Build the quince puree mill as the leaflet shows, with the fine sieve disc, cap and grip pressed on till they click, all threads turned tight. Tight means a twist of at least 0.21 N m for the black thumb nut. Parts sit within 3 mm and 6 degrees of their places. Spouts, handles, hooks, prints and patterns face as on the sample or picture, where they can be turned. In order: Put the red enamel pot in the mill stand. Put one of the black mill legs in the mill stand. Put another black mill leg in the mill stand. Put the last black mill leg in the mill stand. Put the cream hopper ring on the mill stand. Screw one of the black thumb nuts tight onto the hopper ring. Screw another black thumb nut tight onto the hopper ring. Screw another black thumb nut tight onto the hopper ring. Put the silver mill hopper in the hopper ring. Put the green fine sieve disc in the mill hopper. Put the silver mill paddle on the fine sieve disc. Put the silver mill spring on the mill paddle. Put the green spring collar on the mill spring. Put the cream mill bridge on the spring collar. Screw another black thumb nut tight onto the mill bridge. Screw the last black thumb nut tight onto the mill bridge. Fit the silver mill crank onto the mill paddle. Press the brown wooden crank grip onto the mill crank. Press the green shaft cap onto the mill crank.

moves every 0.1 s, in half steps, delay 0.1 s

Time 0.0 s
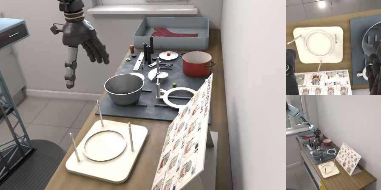C533 R441604458500600500539500592152t500408676i530590678m500590678r470590678e367449482

hold
B500500502
B500500508
B500500517
B500500527
R500500503 B500500536
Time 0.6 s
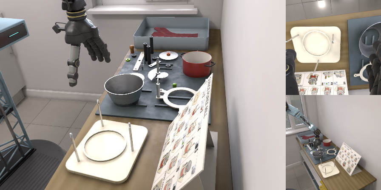C533 R443604462500600500537500593152t500408676i530590678m500590678r470590678e368449483

B500500543
B500500550
R501500502 B500500557
B500500564
B500500569
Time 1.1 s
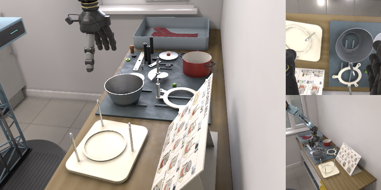C533 R450604489500600500520500598152t500408676i530590678m500590678r470590678e372449496

R498498501 B500500573
B500500576
B500500579
R500500500 B500500581
B500500582
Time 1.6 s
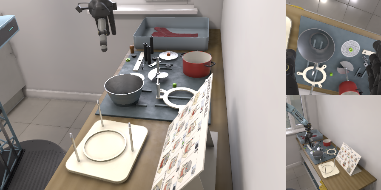C533 R451604532500600500493500600152t500408676i530590678m500590678r470590678e374449516

B500500581
B500500580
B500500577
B500500574
B500500569
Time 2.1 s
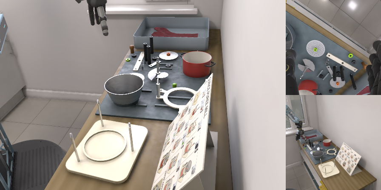C533 R439604575500600499465501594152t500408676i530590678m500590678r470590678e370449539

B500500564
B500500558
B500500551
R502500499 B500500544
B500500536
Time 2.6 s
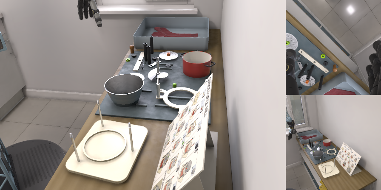C533 R423604604500600499446501584152t500408676i530590678m500590678r470590678e362449555

B500500527
R500500497 B500500518
B500500510
R503500497 B502500500
B509500486
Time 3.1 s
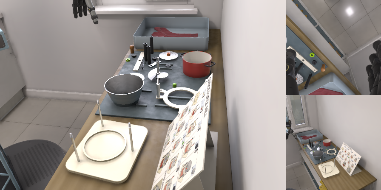C533 R416604613500600500440501580152t500408676i530590678m500590678r470590678e358449560

B518500472
R504502499 B527499458
B534498447
R502500496 B541498438
R503500497 B545497433
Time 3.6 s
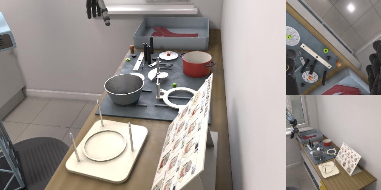C533 R439604602500600500451501587152t500408676i530590678m500590678r470590678e372449559

B548497428
B548497427
B547497430
B543497434
B539498442
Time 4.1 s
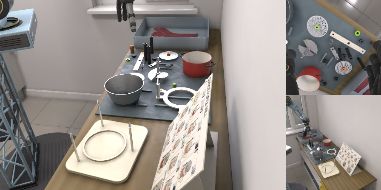C533 R478604575500600500474500597152t500408676i530590678m500590678r470590678e402449550

B532498453
B524499464
B515499477
R497498503
R497498505
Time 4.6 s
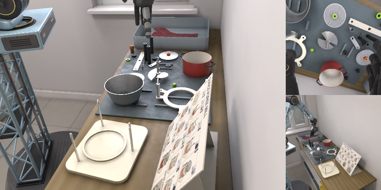C533 R496604557500600500488500599152t500408676i530590678m500590678r470590678e419449541

hold
hold
hold
hold
hold
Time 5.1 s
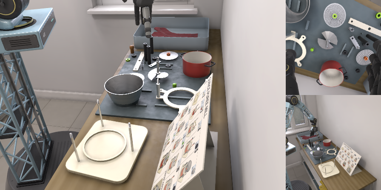C533 R495604557500600500488500599152t500408676i530590678m500590678r470590678e419449541

hold
Re494504500
R500498500
Re486512499
Re482516497
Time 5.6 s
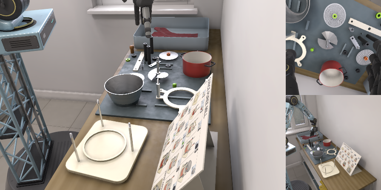C533 R495603557500600500488500599152t500408676i530590678m500590678r470590678e418450541

Re478522496
Re478522496
Re476524497
R500498500e475526498
Re473528497
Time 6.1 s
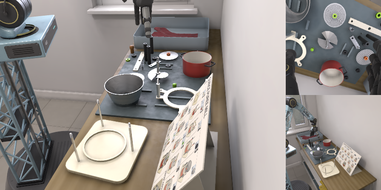C533 R495604557500600500488500599152t500408676i530590678m500590678r470590678e413455540

Re473530497
Re476532497
Re476532497
Re476532497
Re477534498
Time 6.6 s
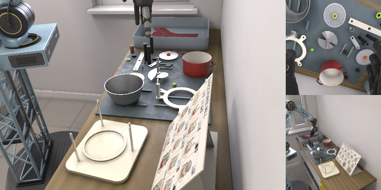C533 R495603557500600500488500599152t500408676i530590678m500590678r470590678e406463539

R501500502e477534498
Re482530497
R500502500e486524499
Re489518499
hold
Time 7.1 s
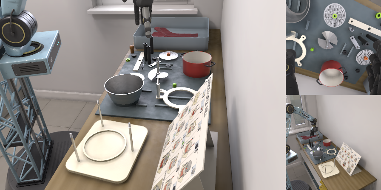C533 R495604557500600500488500599152t500408676i530590678m500590678r470590678e401471539

Re497508500
hold
hold
hold
hold
hold
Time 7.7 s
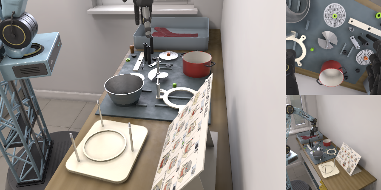C533 R495603557500600500488500599152t500408676i530590678m500590678r470590678e400472538

Rt500495498i500505498m500505498r500505498
Rt500486491i500514492m500514492r500514492
Rt500478484i500523486m500523486r500523486
Rt500477482i500523485m500523485r500523485
Ri500517488m500517488r500517488
Rt500490491
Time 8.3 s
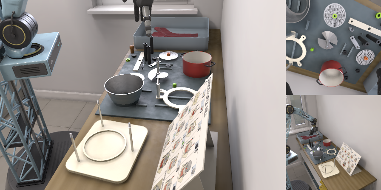C533 R495604557500600500488500599152t500388662i530613665m500613665r470613665e400472539

hold
hold
R501498502501504504500
R504494505502510511500
R509490508503516519500
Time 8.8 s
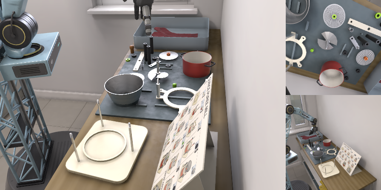C533 R495603558498600500490500599152t500381656i530618660m500618660r470619660e400473539

R511488509503520524500
R511488509502520527500
R511488509502520527500
R511488509502522527500
R509488511500522527500
